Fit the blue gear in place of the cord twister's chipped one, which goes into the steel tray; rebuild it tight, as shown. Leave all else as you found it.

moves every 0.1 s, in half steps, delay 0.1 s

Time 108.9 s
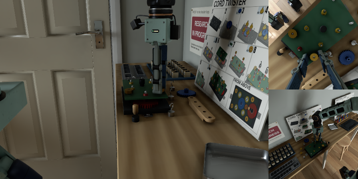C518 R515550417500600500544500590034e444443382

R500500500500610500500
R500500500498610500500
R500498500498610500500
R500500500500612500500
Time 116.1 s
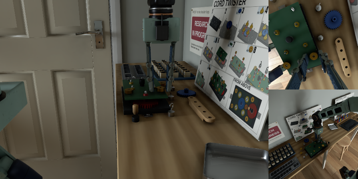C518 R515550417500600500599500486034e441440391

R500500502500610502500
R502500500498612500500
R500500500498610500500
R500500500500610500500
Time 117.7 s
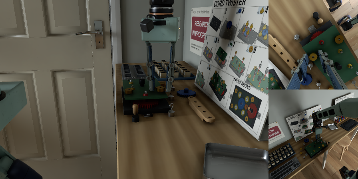C518 R515550417500600500407500537034e438438410

R500500498500612500500
R500500500500586502479
R500500500500540500500
R502500500498510500500
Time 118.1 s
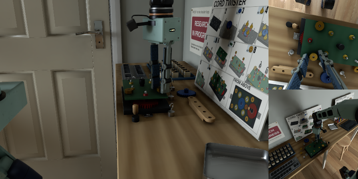C518 R515550417500600500453500588031e437439415

hold
hold
hold
R502500498500474498500
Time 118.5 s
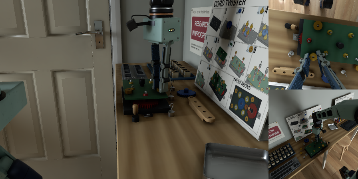C518 R515550417500600500454500589022e437439415

R502500498500428498500
R502500498500398498500
R500500500500392500500
R500500500500390500500
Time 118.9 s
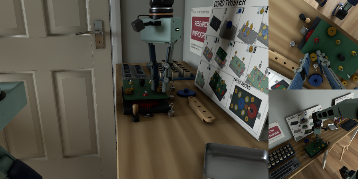C518 R515550417500600500414500551022e437439413

R500500500502388500500
R500500500502388500500
R498500500502388498500
R498500500500388498500
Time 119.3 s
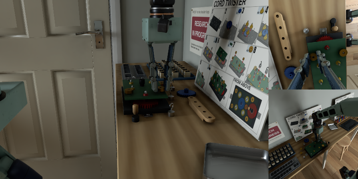C518 R515550417500600500405500469022e438438408

R498500500500390500500
R496500500500390500500
R496500500500390500500
R496500498500388502500
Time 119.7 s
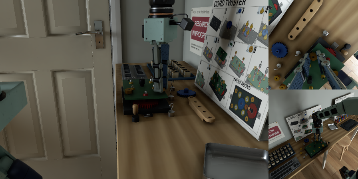C518 R515550417501600500469500405022e439438402

R496500498500388502500
R496500498500390500500
R496500498500390500500
R496500498500388500500e505504469
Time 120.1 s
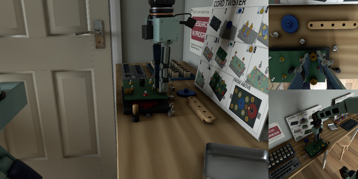C518 R515550418501600500542500409022e439438399

R496500496500390502500
R496500496500390500500
R496500496500390500500
R496500496500388500500
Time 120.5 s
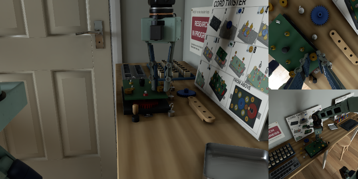C518 R515550418501600501596500472022e441439393

R496500496500390500500
R498500496500388500500
R498500496500390500500
R498500496500390500500
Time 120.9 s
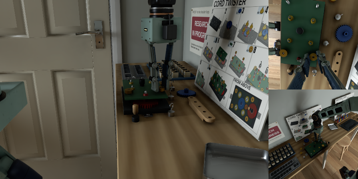C518 R515550418500600500579500561022e443441386

R498500496500388498500
R498500496500414498500
R498500498500458500500
hold
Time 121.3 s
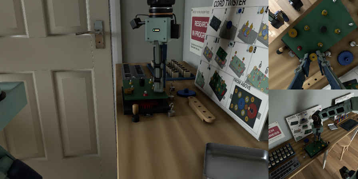C518 R515550418500600500531500595022e444443382

hold
R498500498500502500512
hold
hold
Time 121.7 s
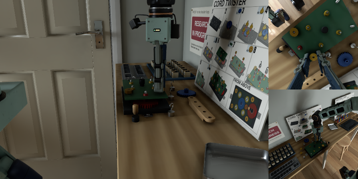C518 R515550417500600500530500595027e444443381

R502500500500500502500
R502500500500508502500
R500500500500546500500
R498500500500588500500
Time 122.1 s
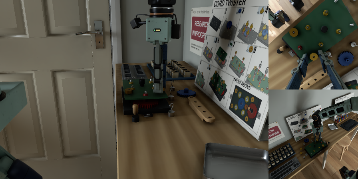C518 R515550417500600500544500590034e443443382

R500498502500608500500
R502500500498610500500
R500500500498612500500
R500500500500612500500
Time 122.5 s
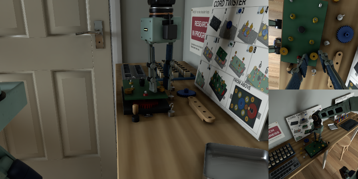C518 R515550417500600500593500538034e442441387

R500500500500610500500
R500500500500612502500
R500500500500612502500
R500500500500610500500
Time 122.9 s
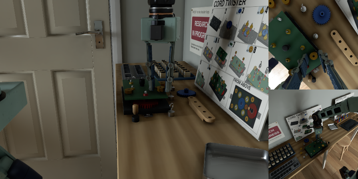C518 R515550417500600500589500455034e441439393

R500500500498610500500
R500500500498612502500
R502500500500612502500e497500514
R502500500500608500500
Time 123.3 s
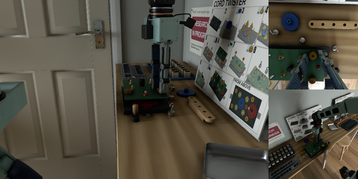C518 R515550417500600500527500404034e440439399

R500500498500612500500
R500500500500610500500
R500500500500610500500
R500500500500610502500
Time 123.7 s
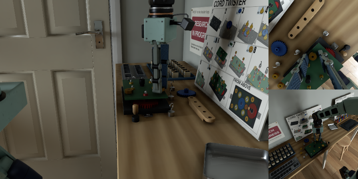C518 R515550417500600500445500417034e439438403

R500500500498610502500
R500500500498610500500
R500500502500612500500
R500500500500610500500
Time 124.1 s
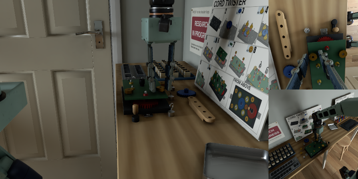C518 R515550417500600500401500486034e438438408

R500500500500610500500
R500500500500612500500
R500500500500612502500
R500500500500604502479
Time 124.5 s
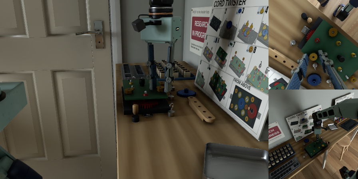C518 R515550417500600500424500564034e437439412

R500500500500564500500
hold
hold
hold
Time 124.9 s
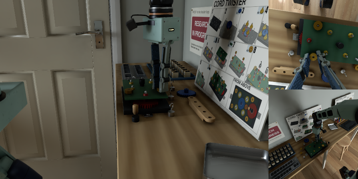C518 R515550417500600500454500589022e437439416

hold
R502500498500492500500
R502500498500454500500
R502500500500412500500
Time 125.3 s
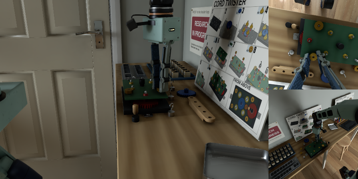C518 R515550417500600500448500585022e437439415

R500500500500392498500
R500500500500388498500
R500500500500390500500
R500500500500390500500
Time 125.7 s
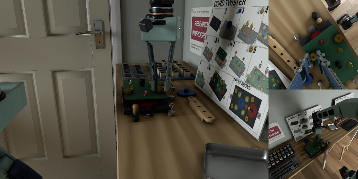C518 R515550417500600500402500522022e437439411

R498500500500388498500
R498500500500388498500
R498500500500390500500
R498500500502388500500e505500469
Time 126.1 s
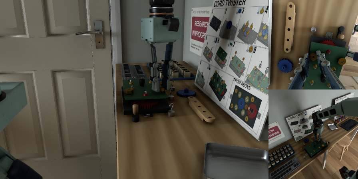C518 R515550417500600499419500441022e438438407

R496500500502388500500
R496500498500388500500
R496500498500388500500
R496500498500390502500
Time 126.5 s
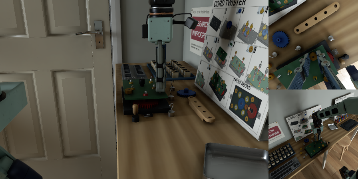C518 R515550417501600500491500400022e439438401

R496500498500388502500
R496500498500390500500
R496500496500390500500
R496500496500390500500
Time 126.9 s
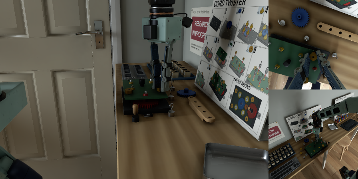C518 R515550418501600500576500434022e440439395

R496500496500388500500
R496500496500388500500
R496500496500390500500
R496500496500390500500
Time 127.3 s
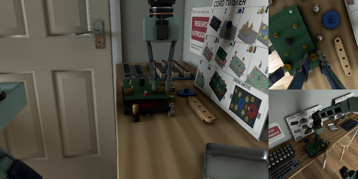C518 R515550418500600500600500503022e441440391

R498500496500388500500
R498500496500388500500e509510465
R498500496500388500500
R498500496502398500500
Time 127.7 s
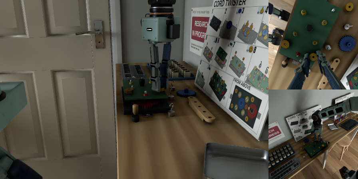C518 R515550418500600500564500577022e443442385

R498500498502438500500
R498500498500478500500
hold
R498500498500500500500
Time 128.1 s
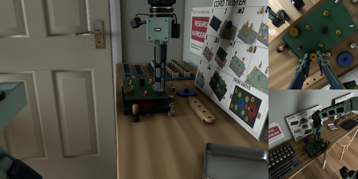C518 R515550418500600500530500595022e444443381

R498500498500500500512
hold
hold
hold
R500500500500508500500
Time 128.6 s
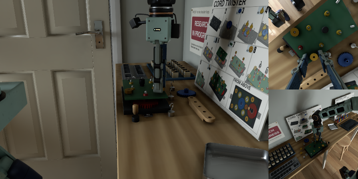C518 R515550417500600500530500595034e444443381

R500500500500548500500
R500500500500592500500
R502500502500612500500
R500500500498614500500
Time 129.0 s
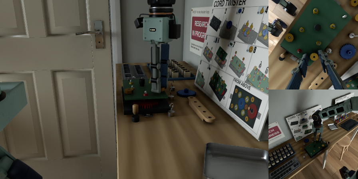C518 R515550417500600500570500571034e442441385

R500498500498614500500
R500498500500614500500
R502500500500614502500
R500500500500616502500
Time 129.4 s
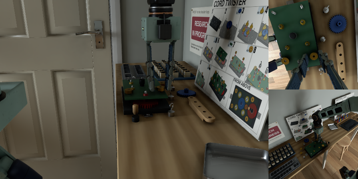C518 R515549417500600500600500504034e441440390

R500500500498616500500
R500500500498612500500
R500500500500614500500
R500500500500616500500
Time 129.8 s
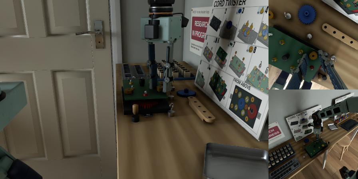C518 R515550417500600500567500426034e440439396

R500500500500616502500
R502500500500614502500
R502500500500616500500
R500500500500614500500
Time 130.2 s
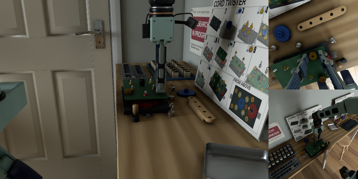C518 R515550417500600500486500401034e439438401

R498500500500614500500
R500500500498608502479
R500500500498566502500
R500502500500520500500
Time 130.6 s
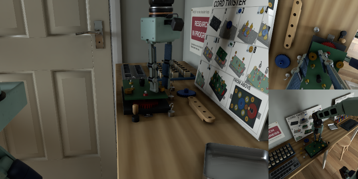C518 R515549417500600500416500446032e438438406

hold
R498500498500500500500
hold
R498500498500490500500
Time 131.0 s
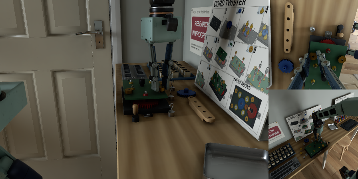C518 R515549418500600500411500454022e438438407

R498500498500450500500
R498500498500406500500e503500474
R498500498500384500500
R498500498500380500500
